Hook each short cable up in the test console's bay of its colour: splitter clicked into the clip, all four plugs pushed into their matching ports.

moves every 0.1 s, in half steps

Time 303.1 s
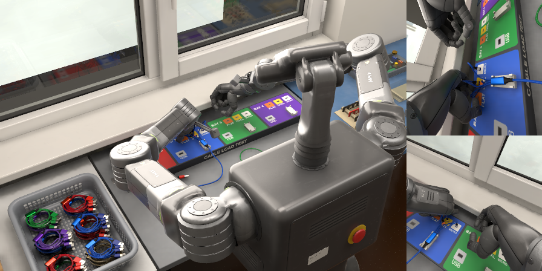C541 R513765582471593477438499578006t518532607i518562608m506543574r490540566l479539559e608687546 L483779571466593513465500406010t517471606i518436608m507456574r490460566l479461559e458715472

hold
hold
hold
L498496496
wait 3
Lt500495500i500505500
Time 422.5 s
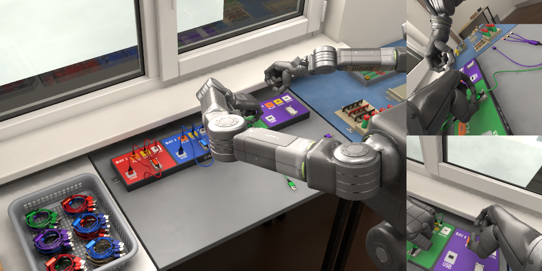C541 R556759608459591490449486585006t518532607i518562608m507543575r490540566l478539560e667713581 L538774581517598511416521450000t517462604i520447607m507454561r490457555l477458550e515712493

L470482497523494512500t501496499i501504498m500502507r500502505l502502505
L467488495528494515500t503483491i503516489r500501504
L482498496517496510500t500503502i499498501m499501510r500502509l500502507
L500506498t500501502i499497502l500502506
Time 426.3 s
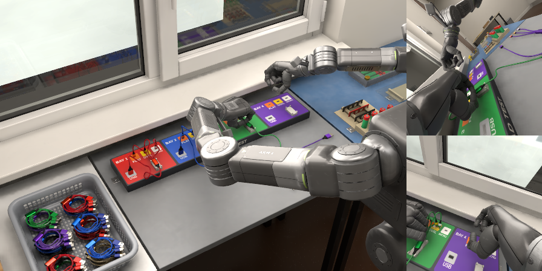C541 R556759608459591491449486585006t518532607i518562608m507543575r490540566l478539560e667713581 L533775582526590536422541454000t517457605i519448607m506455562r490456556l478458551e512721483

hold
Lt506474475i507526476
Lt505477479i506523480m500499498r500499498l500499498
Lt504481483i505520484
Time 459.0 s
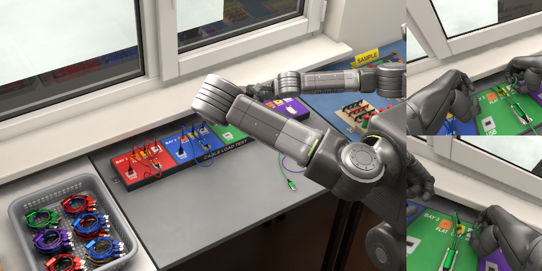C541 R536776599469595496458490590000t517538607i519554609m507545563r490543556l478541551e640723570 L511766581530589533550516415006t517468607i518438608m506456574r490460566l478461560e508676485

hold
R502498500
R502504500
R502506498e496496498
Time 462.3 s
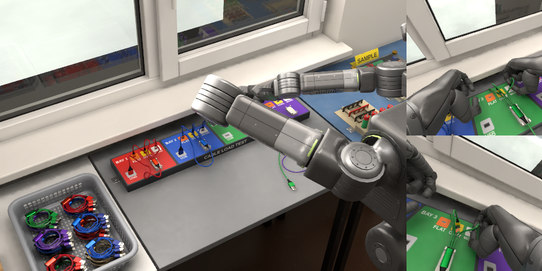C541 R538777600472596498458489590000t518535607i519556609m507545563r490543556l478541551e640722570 L513766583529589534546519413006t517468607i518438608m506456574r490460566l478461560e508677485

R548452522500498504500t500494500i499507499m500499504r500498503l501499503 L538496539521528510500
R554434523499494508500t500496499i499505499m500500506r500497504e568472538 L540498544525532512500
R552442515494486517500t500499499m499500506r500498507l501498506 L532498539523530510500
R545462504492480525500m499500506r500500504 L523496530517522508500
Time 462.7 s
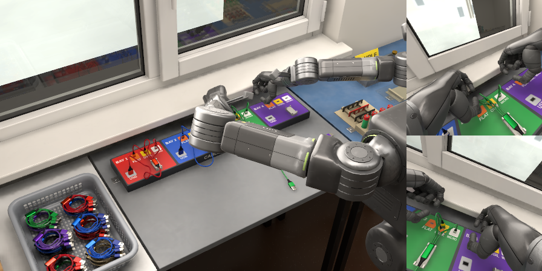C541 R548766604464593494453487587007t517532606i518562608m506545569r490540561l479540555e654718577 L520765592531586541525535410006t517468607i518438608m506456574r490460566l478461560e505695482

R530482499494484519500t500501500m500500502r500500503l500500503 L511498515511512505500
Rm500500502r500500502l500500502
Rm500500502r500500502
Rr500500502l500500502
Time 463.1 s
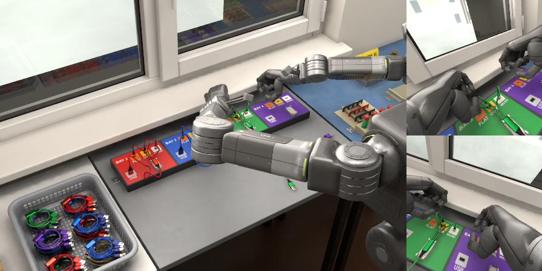C541 R550764604459591490449486585006t517532606i518562608m506544572r490541564l478539558e661719578 L521765593531585543521538410006t517468607i518438608m506456574r490460566l478461560e505702480

Rr500500502
Rm500500501l501500501
hold
Rm500499501 L504498500
R502498498 L504498500
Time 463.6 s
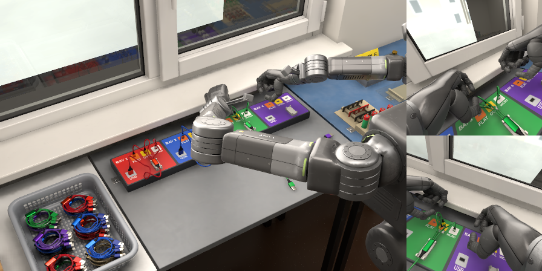C541 R550765604459591490449486585006t517532606i518562608m506544573r490541566l479539559e661719578 L521765593531585543521538410006t517468607i518438608m506456574r490460566l478461560e505702480

Rm500500501
hold
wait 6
Le500514496
Le499520494
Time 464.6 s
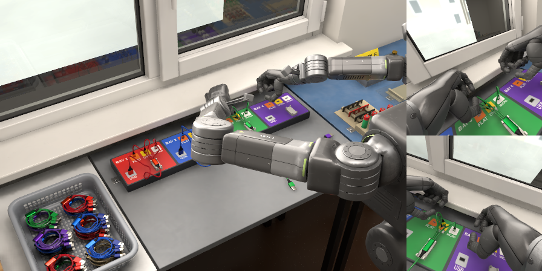C541 R550765604459591490449486585006t517532606i518562608m506544574r490541566l479539559e661719578 L521765594531585543521538410006t517468607i518438608m506456574r490460566l478461560e505702480

L502498498e499526492
Le501534488
Le503542486
Le504550484
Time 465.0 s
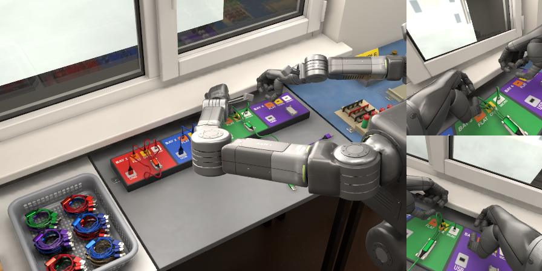C541 R550765604459591490449486585006t517532606i518562608m506544574r490541566l479539559e661719578 L521765594531585543521538410006t517468607i518438608m506456574r490460566l478461560e505708477

L504498498e509556485
Le513556487
Le517556488
Le519556492
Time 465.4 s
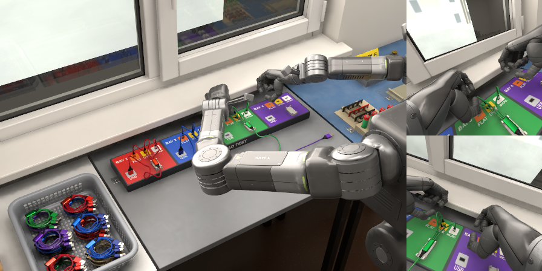C541 R550764604459591490449486585006t517532606i518562608m506544574r490541566l479539559e661719578 L521765593531585543521538410006t517468607i518438608m506456574r490460566l478461560e507720474

Le522556494
Le526554498
Le530554499
Le530548501
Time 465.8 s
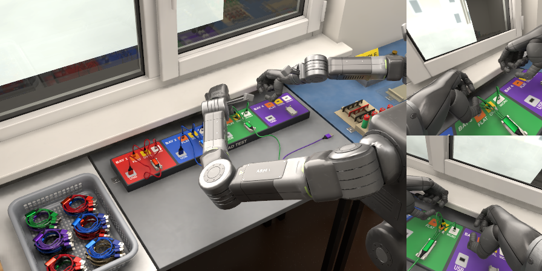C541 R550764604459591490449486585006t517532606i518562608m506544574r490541566l479539559e661719578 L521765593531585543521538410006t517468607i518438608m506456574r490460566l478461560e512731473

L502498500
hold
hold
hold
L502516498502504500500
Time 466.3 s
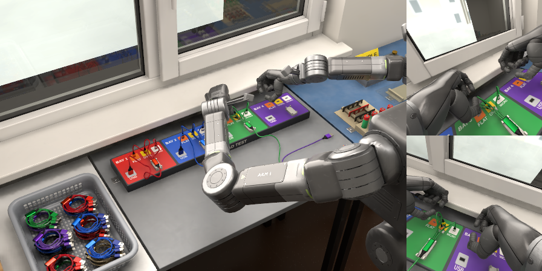C541 R550765604459591490449486585006t517532606i518562608m506544574r490541566l479539559e661719578 L521765594531585543521538410006t517468607i518438608m506456574r490460566l478461560e514734473

L502536496502506500500
L506544497500506496500
L510538501495504494500
L517526506493500493500
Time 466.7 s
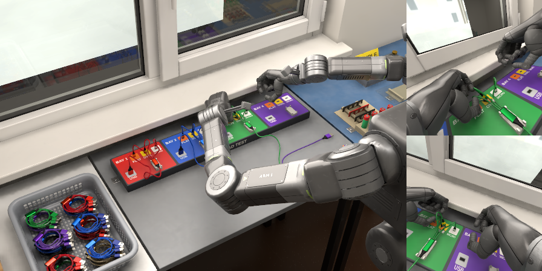C541 R550765604459591490449486585006t517532606i518562608m506544574r490541566l479539559e661719578 L522774593535584541519537409006t517468607i518438608m506456574r490460566l478461560e517737474

L521514508493496493500
L523506508495496492500
L521506506495496492500
L514504503
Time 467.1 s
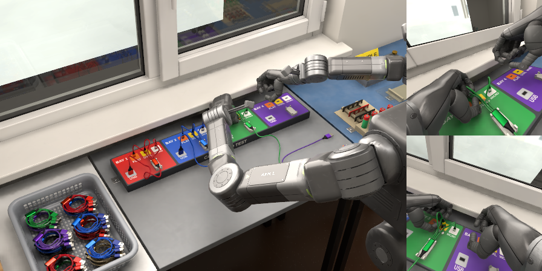C541 R550765604459591490449486585006t517532606i518562608m506544574r490541566l479539559e661719578 L526776595539584539523532408006t517468607i518438608m506456574r490460566l478461560e519738477

hold
L502496500
hold
hold
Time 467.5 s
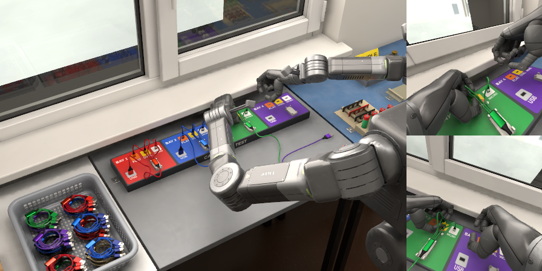C541 R550765604459591490449486585006t517532606i518562608m506544574r490541566l479539559e661719578 L527777595539584538524531408006t517468607i518438608m506456574r490460566l478461560e519738477

hold
hold
hold
hold
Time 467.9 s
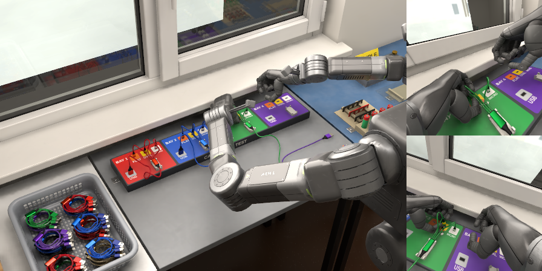C541 R550765604459591490449486585006t517532606i518562608m506544574r490541566l479539559e661719578 L527777595539584538524531408006t517468607i518438608m506456574r490460566l478461560e519738477

L502498498498498504500t500496500i500505500
L504498500497496508500
L504496500499498508500t500496500i500505500
Lt500502499i500501499
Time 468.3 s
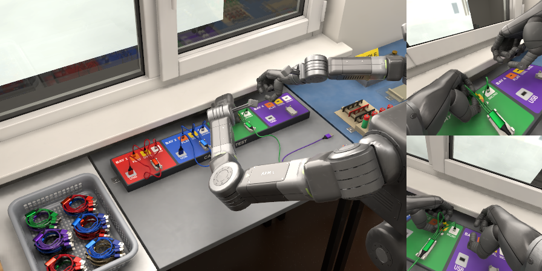C541 R550765604459591490449486585006t517532606i518562608m506544574r490541566l479539559e661719578 L527777595535586538524531408001t517466607i518442608m507456574r490460566l478461560e519737477

L500498498t501498498i501503498m500500499l501500499
Lt501495497i501506497m500500497r500500497l501500497
Lt500493497i501507497
Lt500495498i501505498m500500497r500500497l501500497
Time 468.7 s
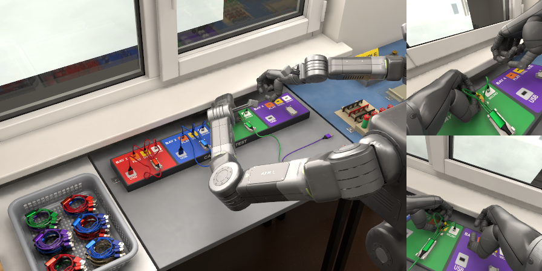C541 R550765604459591490449486585006t517532606i518562608m506544574r490541566l479539559e661719578 L527777595535586538523531408000t518464605i519446606m507456572r490460564l479461558e519737477

Lm500500497r500500497l501500497
Lt500498499i500502500m500500497r500500497
Lm500500497r500500497l500500498
Lm500500497l500499498
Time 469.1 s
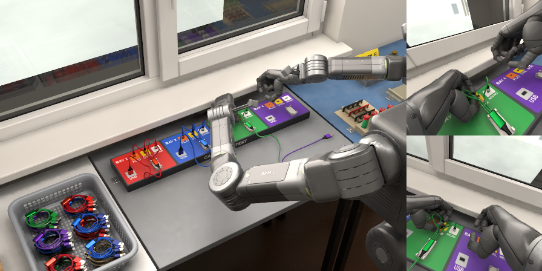C541 R550765604459591490449486585006t517532606i518562608m506544574r490541566l479539559e661719578 L527777595535586538523531408000t517463605i519446607m507456568r490460560l479461555e519737477

Lt501497499m500500497r500499498
L504496498496496504500t501495498i501504498m500499498
L504492498491490511500t501494497i501506497m500499498l500499499
L504488498485484515500t501494497m500499498r499499498l500499499
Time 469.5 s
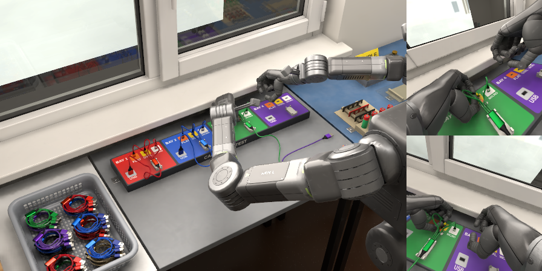C541 R550765604459591490449486585006t517532606i518562608m506544574r490541566l479539559e661719578 L527776595531588536525529408000t517463606i519447607m507455565r491459559l479460553e518737477

L504490498482480520500t501493497l500499499
L504490498482478522500l500499499
L504492500482476524500i501507497m500500499r500499499l500499499
L502494500482476524500t502491496i502508496
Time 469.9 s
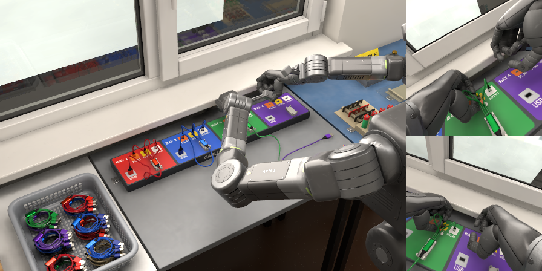C541 R550765604459591490449486585006t517532606i518562608m506544574r490541566l479539559e661719578 L527776594512595528536522409000t517463606i519447607m507455563r490459557l478458552e520737480

L504494500480478524500t502489494i502510494r500499499
L502494498480478522500t502487493i502511493r500499499
L504494498480478522500t502485492i500512492
L504496498480478522500t503484491i502514491
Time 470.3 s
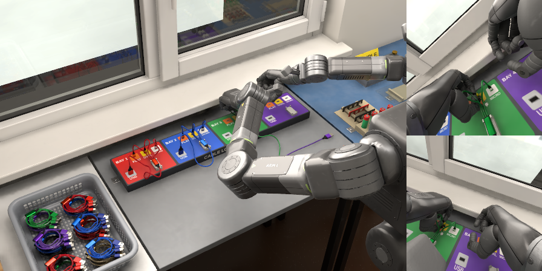C541 R550765604459591490449486585006t517532606i518562608m506544574r490541566l479539559e661719578 L526775594493599515547517413000t517463606i519447608m507455563r490457556l478458551e525736487

L504498500482480522500
L502500500486484517500t503484490
L502504498491492511500
L502506498
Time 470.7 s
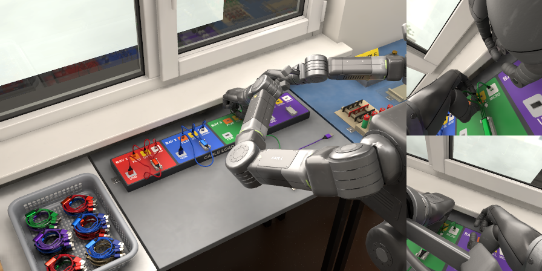C541 R550765604459591490449486585006t517532606i518562608m506544574r490541566l479539559e661719578 L526775593481598504554514417000t517463606i519447608m507455563r490457556l478458551e529735494

hold
hold
hold
L500498498
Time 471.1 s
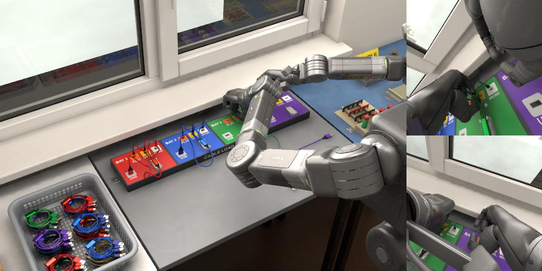C541 R550765604459591490449486585006t517532606i518562608m506544574r490541566l479539559e661719578 L526776593480598503554514417000t517463606i519447608m507455563r490457556l478458551e530735494

L502494498
L502492500
L504494500
L504496500
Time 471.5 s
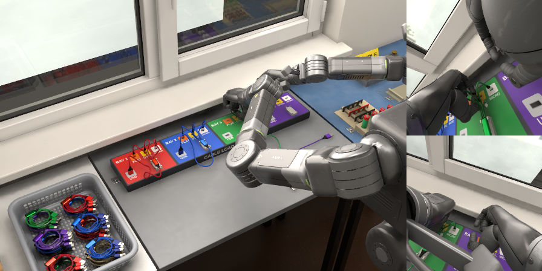C541 R550765604459591490449486585006t517532606i518562608m506544574r490541566l479539559e661719578 L526775593480598503554514417000t517463606i519447608m507455563r490457556l478458551e530735494

L504498500
L502502500
L502504498
hold
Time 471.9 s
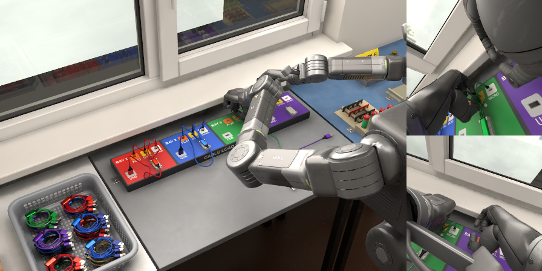C541 R550765604459591490449486585006t517532606i518562608m506544574r490541566l479539559e661719578 L527776594480598503554514417000t517463606i519447608m507455563r490457556l478458551e530735494

hold
Lt503481488i504517488
L502502496t504478485i505520485
L502504496498498502500t504477484i505520484
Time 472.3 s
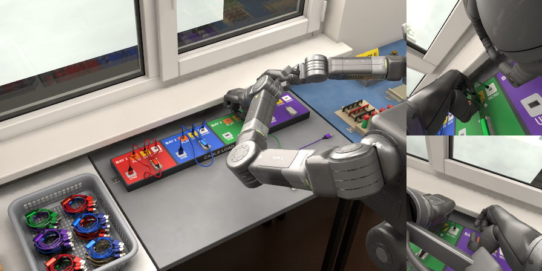C541 R550765604459591490449486585006t517532606i518562608m506544574r490541566l479539559e661719578 L527776593480598503554514417000t517463606i519447608m507455563r490457556l478458551e530735494

hold
L502506496498500502500i505521484
L502508496
L502510496498500502500
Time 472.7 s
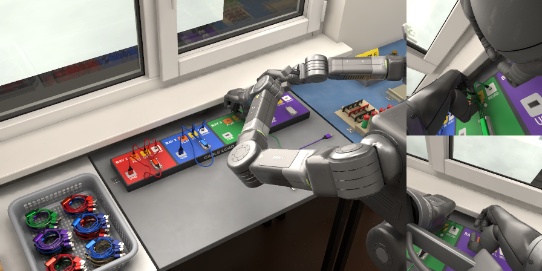C541 R550765604459591490449486585006t517532606i518562608m506544574r490541566l479539559e661719578 L527776593478598503555514417000t517463606i519447608m507455563r490457556l478458551e530735494

L502512496e498498502
Le498498500
hold
hold
